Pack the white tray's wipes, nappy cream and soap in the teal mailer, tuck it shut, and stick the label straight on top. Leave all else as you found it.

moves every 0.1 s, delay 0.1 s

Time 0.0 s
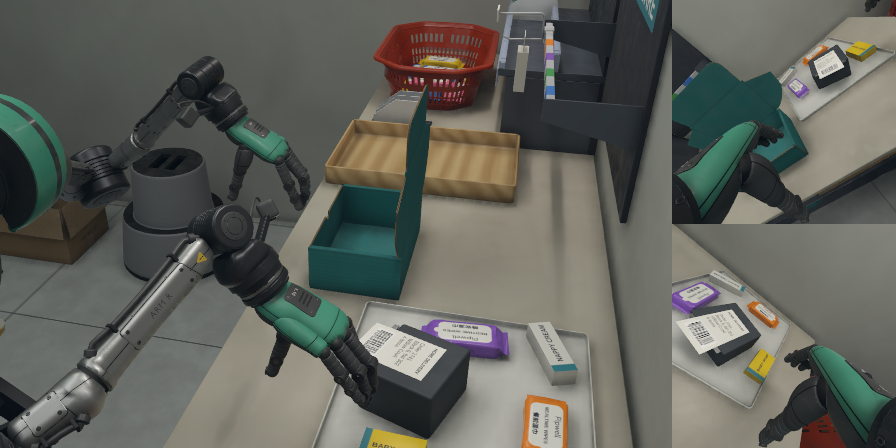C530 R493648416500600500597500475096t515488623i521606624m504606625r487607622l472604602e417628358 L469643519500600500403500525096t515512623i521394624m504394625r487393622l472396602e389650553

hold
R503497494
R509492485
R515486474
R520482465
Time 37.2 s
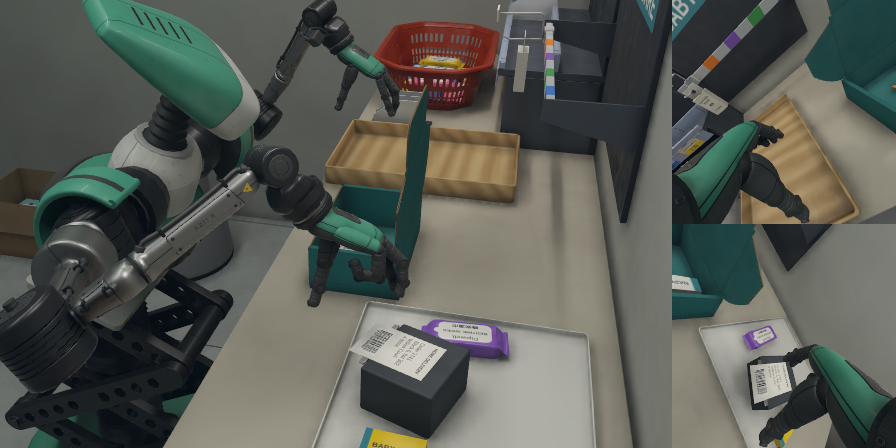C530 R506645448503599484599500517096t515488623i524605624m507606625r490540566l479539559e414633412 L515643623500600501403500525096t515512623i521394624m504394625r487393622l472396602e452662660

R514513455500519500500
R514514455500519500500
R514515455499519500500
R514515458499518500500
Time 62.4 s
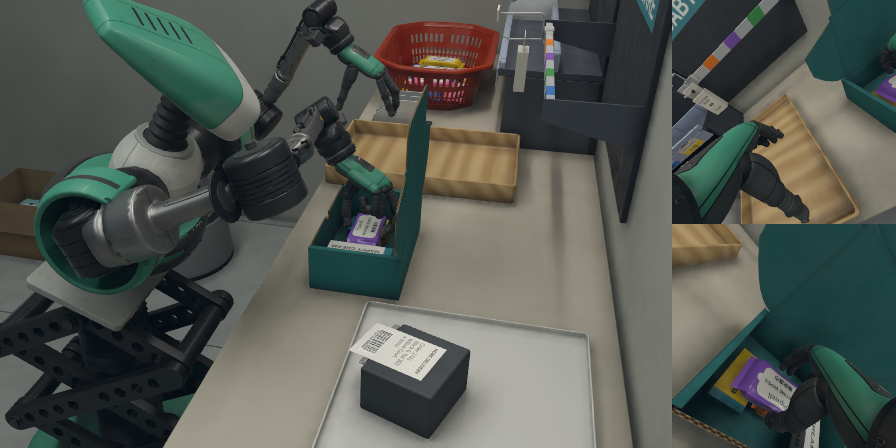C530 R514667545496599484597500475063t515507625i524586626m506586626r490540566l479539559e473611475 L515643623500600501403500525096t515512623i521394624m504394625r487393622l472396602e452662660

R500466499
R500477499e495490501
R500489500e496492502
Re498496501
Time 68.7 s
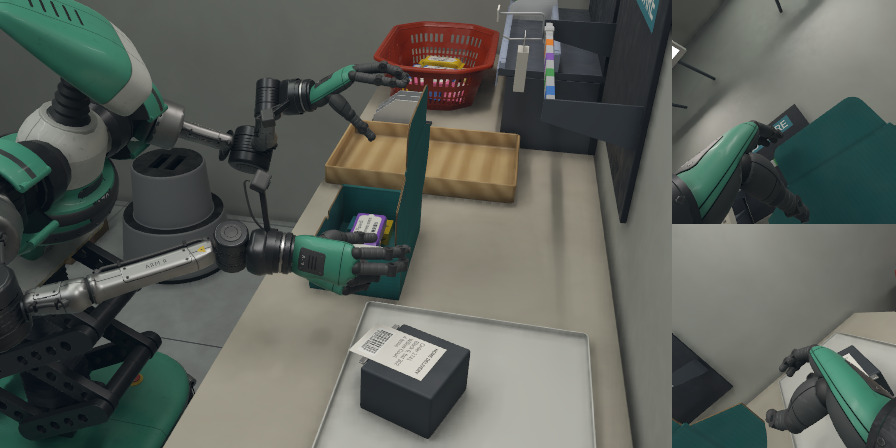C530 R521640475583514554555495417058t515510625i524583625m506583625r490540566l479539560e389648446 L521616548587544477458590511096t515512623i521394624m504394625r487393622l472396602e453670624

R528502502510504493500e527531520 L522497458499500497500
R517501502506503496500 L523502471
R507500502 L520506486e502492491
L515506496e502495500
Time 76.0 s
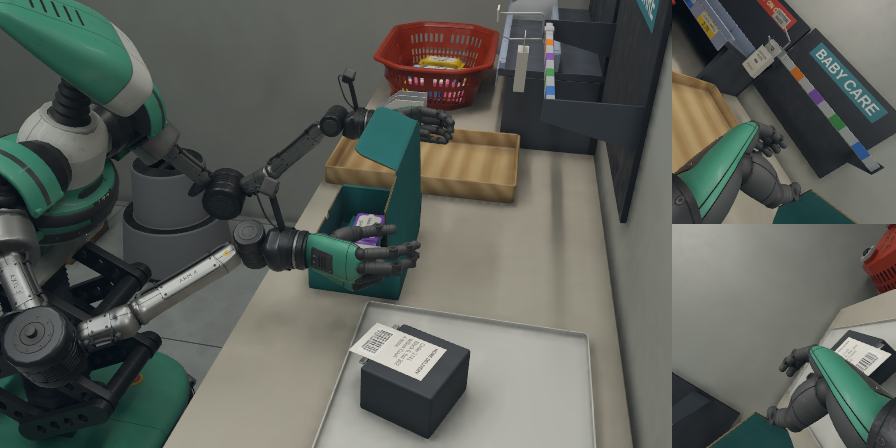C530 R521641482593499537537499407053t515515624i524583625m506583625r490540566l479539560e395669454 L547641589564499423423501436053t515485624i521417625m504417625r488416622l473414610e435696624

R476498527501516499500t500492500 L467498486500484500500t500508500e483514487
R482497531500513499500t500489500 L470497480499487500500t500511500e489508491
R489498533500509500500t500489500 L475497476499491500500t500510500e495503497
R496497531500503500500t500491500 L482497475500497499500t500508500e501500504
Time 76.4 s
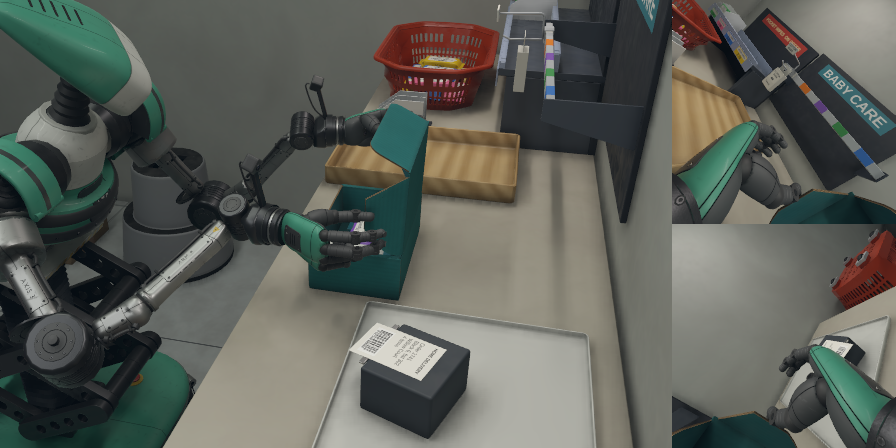C530 R511640493599499516516499401057t515511624i524583625m506583625r490540566l479539560e400677463 L533640583580498440440500420058t515489624i521417625m504417625r488416622l473414610e428702619

R502497524500494500500t500493500 L491498479501506499500t500506500e504498510
R506497515500487500500 L499498485501513500500e505496517
R507497508500482500500t500497500 L503497490500518500500e507492525
R507498505500480500500t501498500 L504498493500520500500t500503500
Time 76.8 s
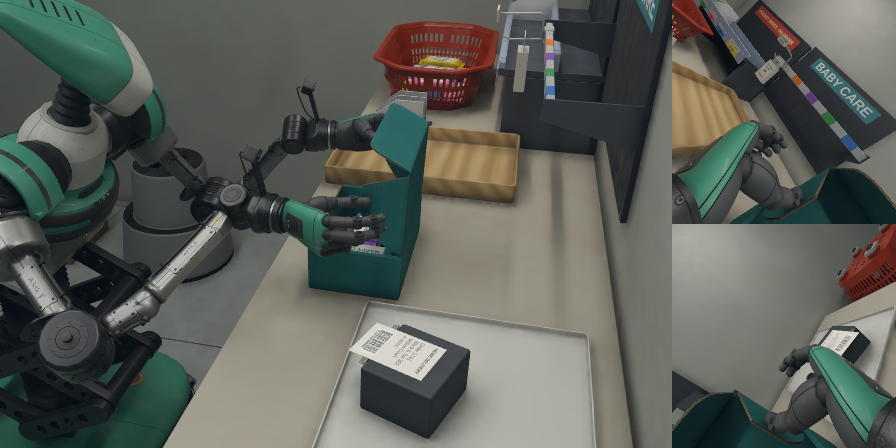C530 R513639501595499531531499405061t514507624i524583625m506583625r490540566l479539560e400676462 L532639575570498428428501430060t514492624i521417625m504417625r488416622l473414610e430700626

R508499503499480500500t501499500 L505499494500521500500t501502500
R508498503499480500500 L506498494501520500500t501501500
R508498503500480500500t501500499 L506498495501520500500
R508498503500480500500 L506498495500520500500
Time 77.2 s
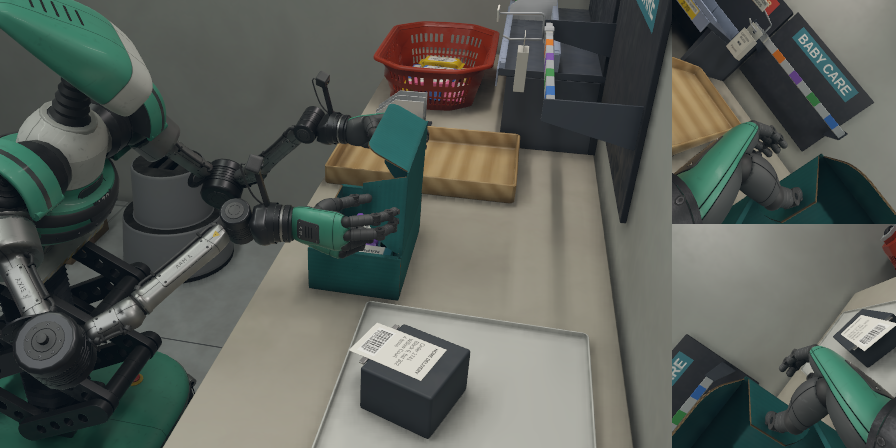C530 R516639504582499557557499418060t515508624i524583625m506583625r490540566l479539560e395672456 L533638572546499411411502454060t515492624i521417625m504417625r488416622l473414610e434693640

R508498503500479500500t501500500e495477486 L506498494500520501500t501501500
R507498504499479500500t501500500e498470486 L505499494500520500500t501500500
R506498504499480500500e500463487 L505498495501520500500
R505498505499481500500e503454489 L504499496501518500500t501500500
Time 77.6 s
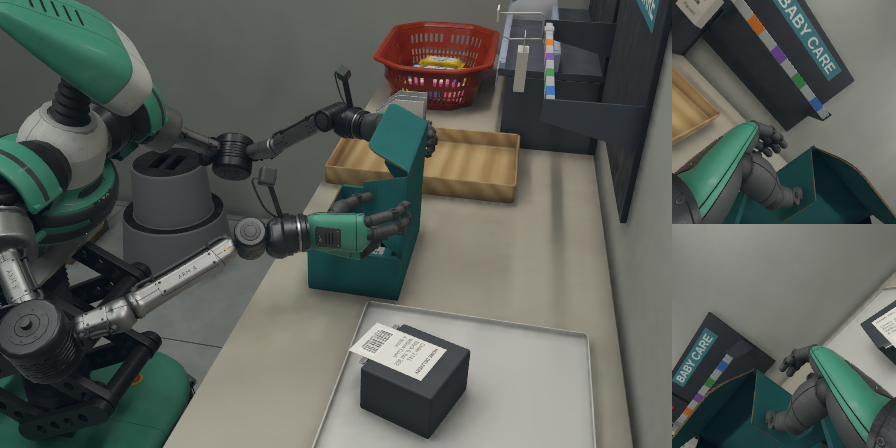C530 R519638506564500577577498436059t515509624i524583625m506583625r490540566l479539560e394665452 L534638569521499402402502479060t515491624i521417625m504417625r488416622l473414610e438684649

R504497505499484499500t500500501e504448492 L503498496500516499500
R504498504500486499500 L501499495500514499500t500499500
R504499504500486500500 L501498494501515499500
R504499504499483500500 L501498492501517499500
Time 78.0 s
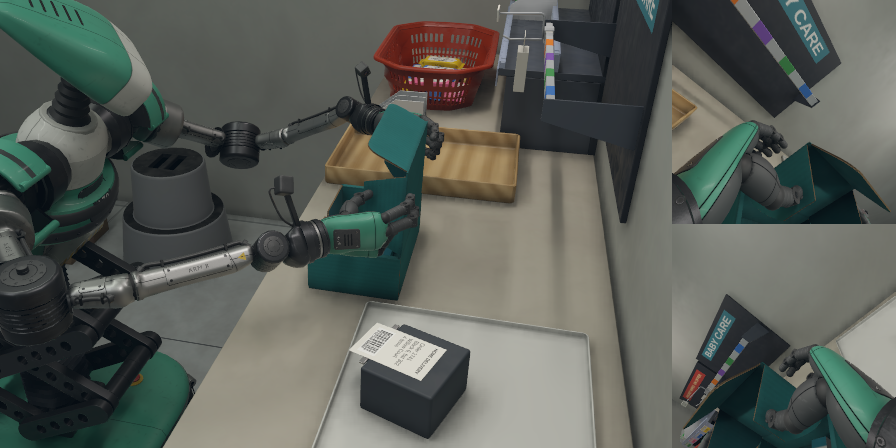C530 R520638508545499589589497455058t515510625i524583625m506583625r490540566l479539560e396645449 L535638567499500400400503501058t516490624i521417625m504417625r488416622l473414610e442677650

R503499505497481499500 L500498491501519498500
R502500507496480498500 L498499491502520496500
R500501509495481497500 L496498492503519495500
R498500509494481497500 L495498492503518494500
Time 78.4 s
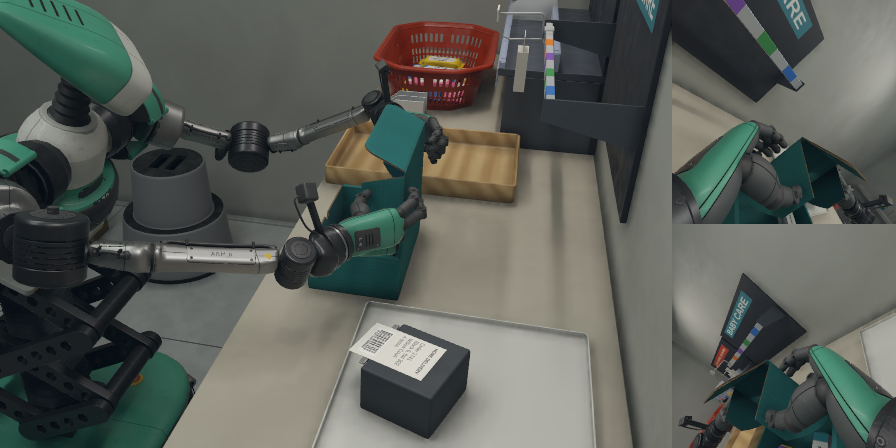C530 R520637511516503599598492484058t515510625i524583625m506583625r490540566l479539560e406628458 L533637564468503405406508533058t515490624i521417625m504417625r488416622l473414610e450671637

R496500510494482495500 L492498493503518492500
R493501510494483492500 L489500495502517490500
R490503509493486489500t499500499 L487502497501514487500
R487504508492489487500 L485503499501511485500
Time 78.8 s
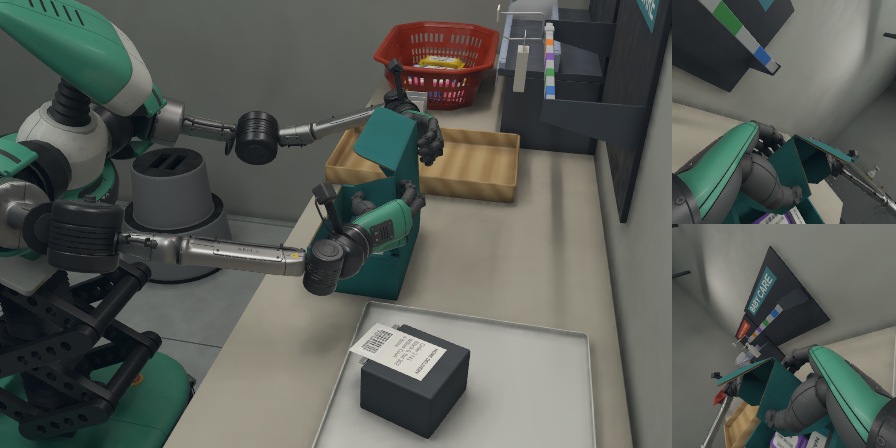C530 R517638514493513599598481509059t515510625i524583625m506583625r490540566l479539560e414629465 L529638562447512416418520554058t515490624i521417625m504417625r488416622l473414610e455662628

R485505507492492484500 L484505500501508483500
R484509506492496482500t499501500 L484509502500503481500
R484511505493499482500 L485512503499500480500t500499500
R485512504493501482500t499502500 L486512505498499480500
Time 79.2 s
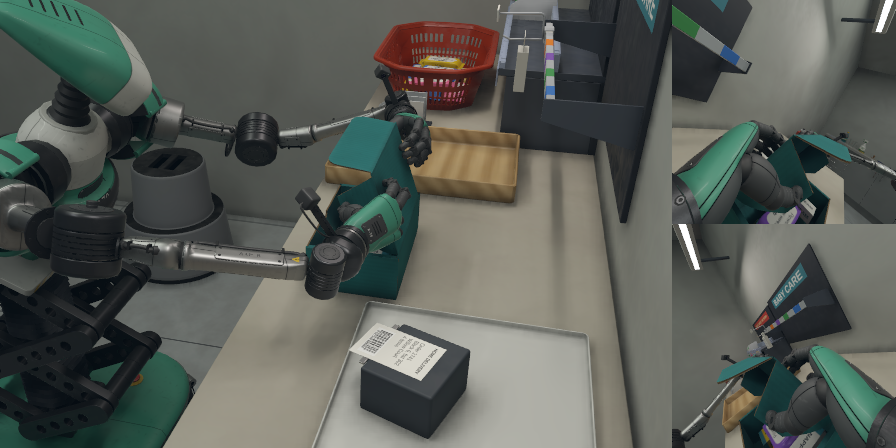C530 R511642516491526596590460519060t515509624i524585625m506584625r490540566l479539560e412631463 L522642563447527419430540559059t516491624i521417625m504417625r488416622l473414610e454666630

R485512503493502481500 L486512504497499480500
R485513503493502481500t499502500i499497500 L486512504497498481500t499498500
R486513503493502481500 L487512504498498481500
R487513503493502482500i499496500 L487512504498498480500t498498500e488518510
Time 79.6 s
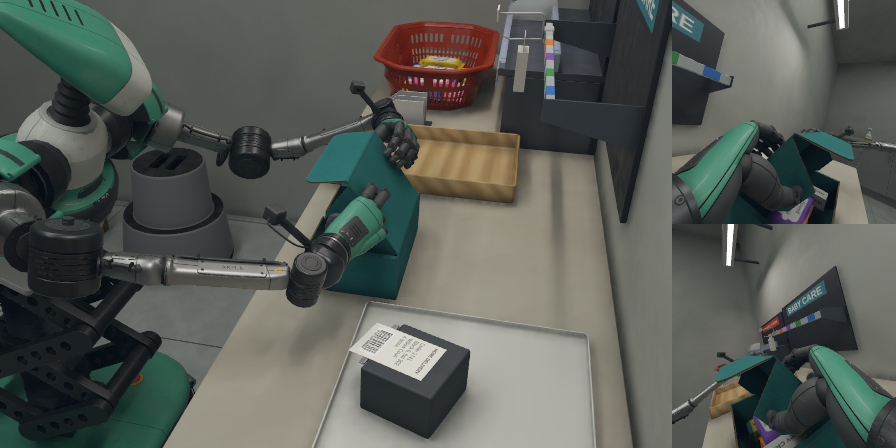C530 R505647518502537593576439523060t515510624i524585625m506584625r490540566l479539560e406634456 L517647565459538417443561556059t516491624i521416625m504417625r488416622l473414610e449676633

R488513502493502483500t500502501 L488512503497498481500
R489512502494502484500m500498501e489506491 L489512503497499484500
R491510501496502487500t501503501i500495501 L492510502498499487500t499498500
R494506501497501491500t501502500i500497500m500499500 L495506501499500491500t500498500
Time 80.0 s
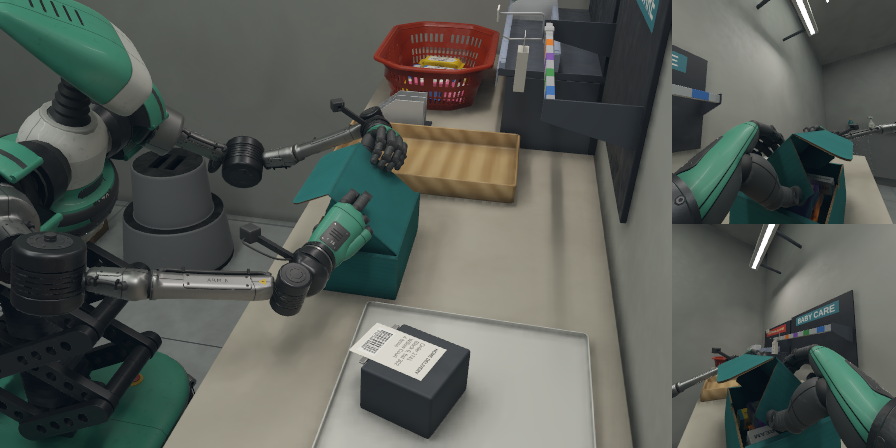C530 R502652518513543589563427526060t514510625i523585625m506584626r490540566l479539560e402637453 L513652566470543415457574553059t514490624i521416625m504417625r488416622l473414610e445681636

R496503501t501506500i500496500m500497499r500500499l500500499 L496502501499500495500
R498501500499500498500t501507500r500500497l500500497 L498501500
Rt500507499m500497499 Lt501498500
Ri500495500m500496499r500500497
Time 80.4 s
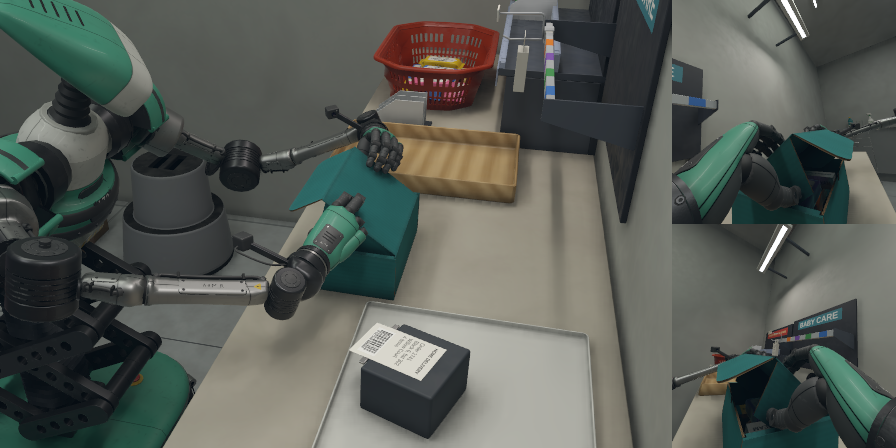C530 R500654518516544588558423528055t515513625i524585626m506583625r490540564l478539558e400638452 L512654566473544414462577551059t514490624i521416625m504417625r488416622l473414610e444684636

Rt500505499r500500497l501501498 Li500502501
Ri500494500m500495500l501501498 Lt502498500
Rt500503500m500496500r500500497l501501498
Rt500501500i500496500m500498500r500501498l500501498 L499499499
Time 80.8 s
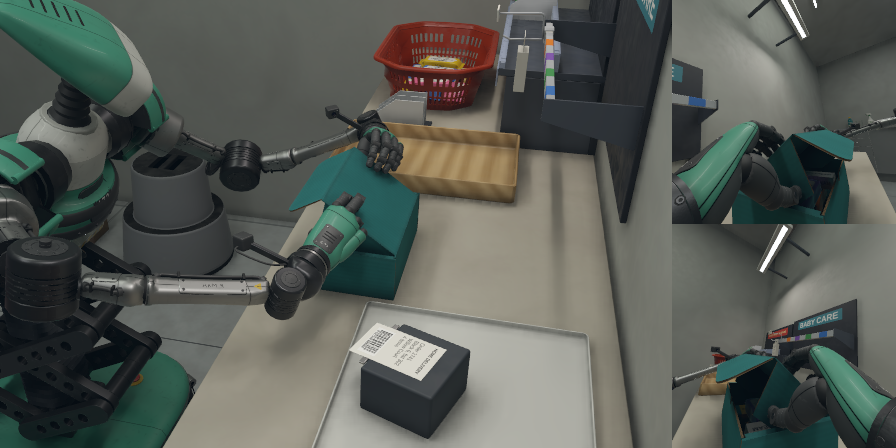C530 R501654518516544588558423528052t515515624i524583626m507581625r490540561l479540555e401638452 L512654566473544414462577552058t515490624i521417626m504417625r488416622l473414610e444683636

Rt500499500l500500499
Ri499498500m500499500r500501500
Rt500499500r500500502l500499502 Li500501499
hold
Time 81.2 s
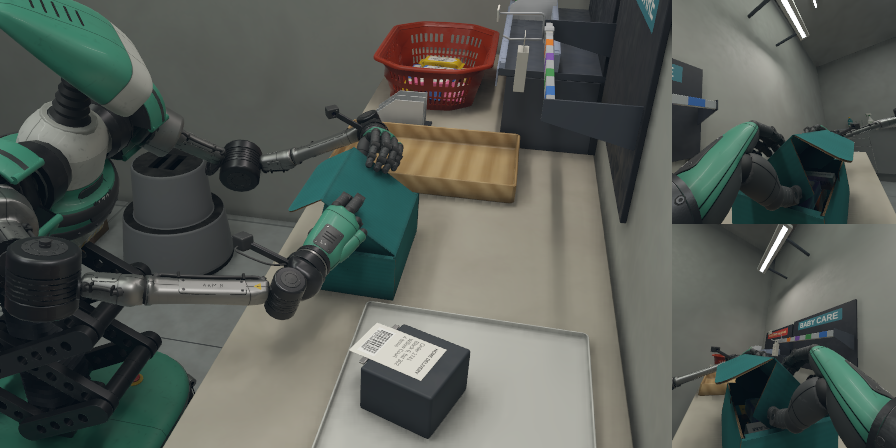C530 R500654518516544588558423528054t515514624i524583626m507581625r490541561l478540555e400638452 L512654566473544414462577552058t515490624i521417626m504417625r488416622l473414610e444684636

R499500500t500499500m499500500r500500503l500499502 Lt502497500
R497494494l501500502 L503500501501499501500
R493487486499502500500t500501500i500497500m500499500r500500502 L508500502502498503500
R489478483497507499500t501506500i500495500m500496500 L510501502503498504500
R487473486494513499500t501507500r500500499 L510502502504498504500t499499500i500501500
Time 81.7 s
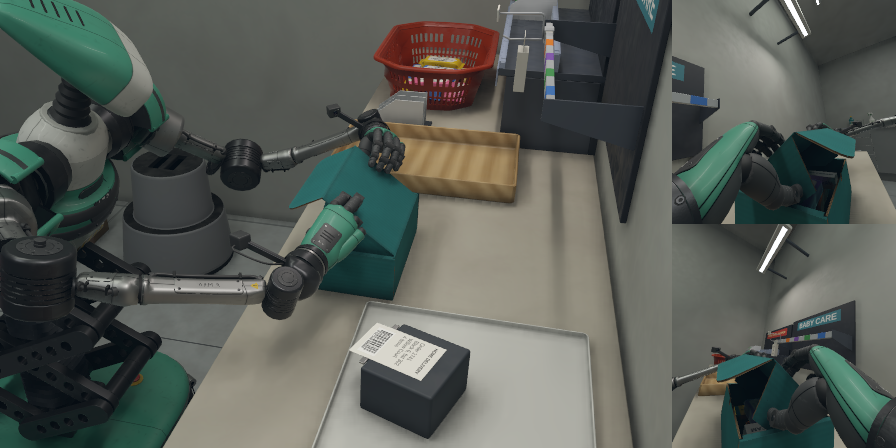C530 R499650514518545587559424527053t514513624i523582626m506581625r490541564l479540557e395635449 L515654567473545415459575552057t517488624i521417625m504417625r488416622l473414610e445682636

R485466491491516499500t501509499i500495499m500495499l500500499 L509501502504498503500
R484462497491517499500t500499500i500499500m500499500r500500502l500500502 L507501501503498502500
R489473501494511499500r500500502 Lt499500500
Rl500500502 L501500500
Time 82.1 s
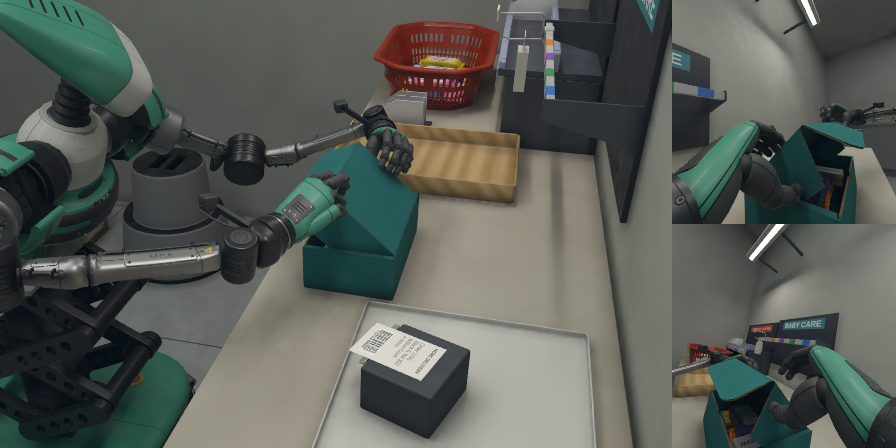C530 R493637511538554575563425522043t515519624i523577625m506577625r490541564l479540558e381628443 L518654567473548416455570555057t516488624i521416625m504417625r488416622l473414610e446679636

Rm500501500r500500501l500499501 L501501500t499501500i500501501
R501501500500500500500
Lt499501500
R499499500
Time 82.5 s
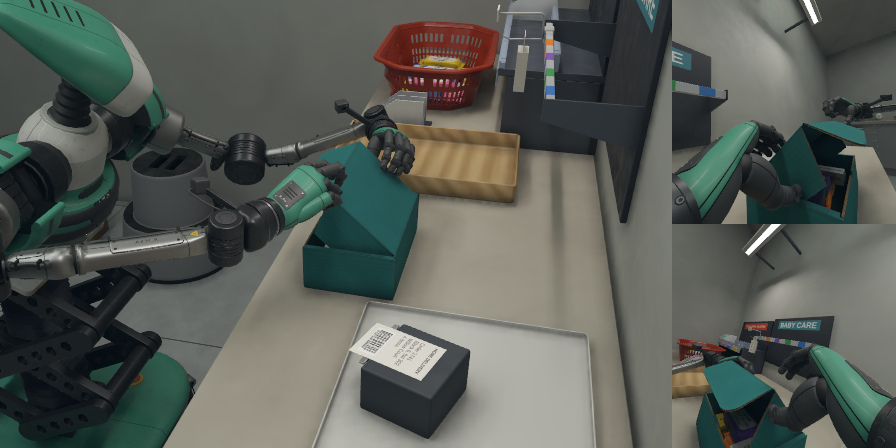C530 R493636511539555574563426522047t515516624i523578626m506578625r490541566l479539560e381628443 L518654567473548416455570555058t515489624i521416626m504417625r488416622l473414610e447679636

Li500502500
L500500500
R498497501499501500500
R493482507496507500500 Li499502499
